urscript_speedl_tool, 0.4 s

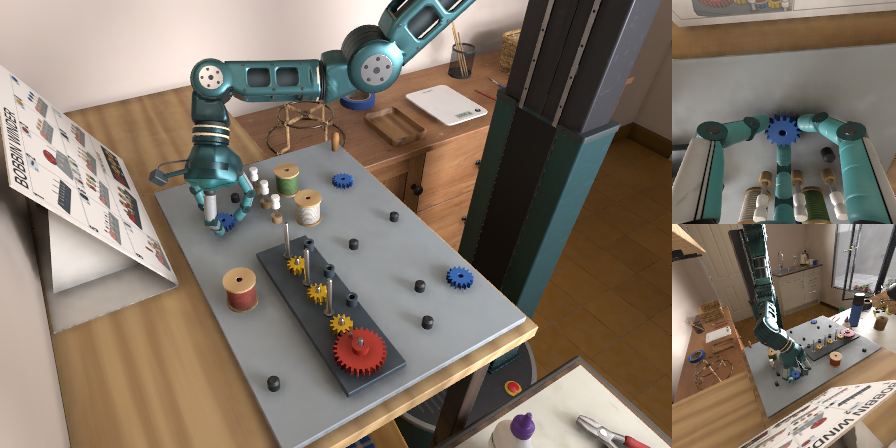R -200 587 681, 0 100 0, 6 0 100, 39, tips 0 -29 152, 24 14 151, -23 14 152. Base. Camera 1537, 1 66 75, 100 -1 0

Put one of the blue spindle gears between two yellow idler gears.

speedl(in_tool([-0.097, -0.094, -0.123, 0.01, 0.00, 0.03]), a=5)
rq_move(213)
set_thumb([0.000, 0.004, 0.000])
set_index([-0.003, -0.002, -0.001])
set_middle([0.001, 0.001, -0.003])
set_base([0.000, 0.000, 0.000])
